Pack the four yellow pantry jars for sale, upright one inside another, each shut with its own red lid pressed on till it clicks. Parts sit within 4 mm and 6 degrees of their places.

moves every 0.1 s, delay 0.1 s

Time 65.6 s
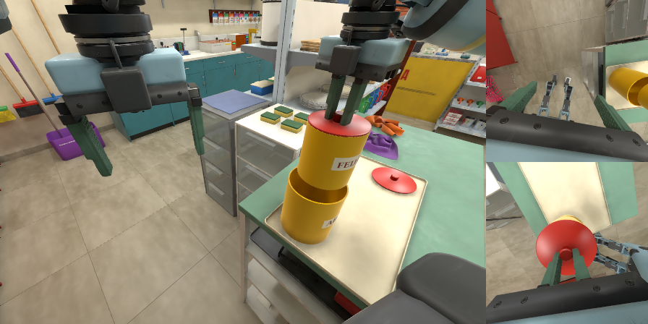C537 R544539333501600500557500418022e608515304 L470539303500600500592500539110e413500253

hold
hold
R500500500
hold
hold
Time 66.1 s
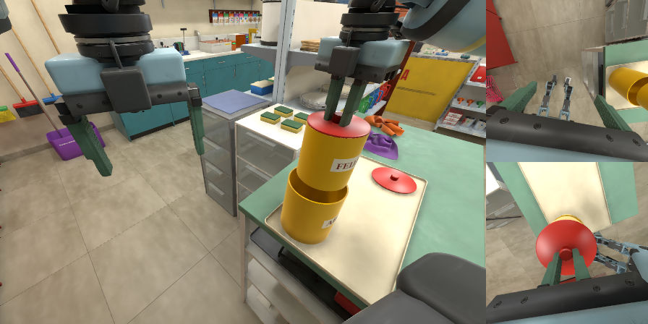C537 R544539332500600500557500418022e608515304 L470539303500600500592500539110e413500253

R497508497
R495520494
R496534496
R499544499e510515499
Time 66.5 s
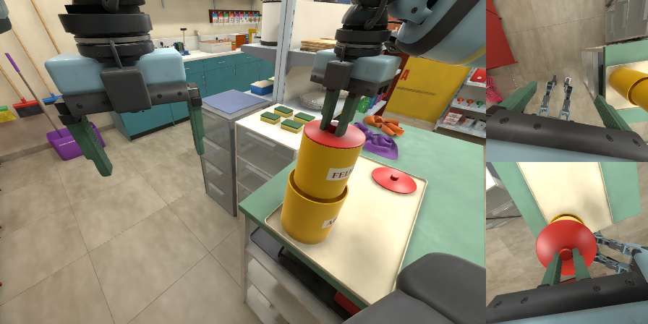C537 R543545331501600500557500418022e609517304 L470539303500600500592500539110e413500254

R500548500
R501547499
R500546499
R500544499
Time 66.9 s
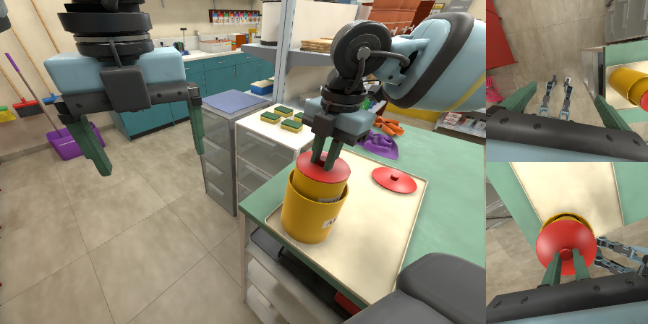C537 R543566331500600500557500418022e612525304 L470539303500600500592500539110e413500253

R500535500
R500525500e503507500
R500515499e503503499
R501508499e501500499
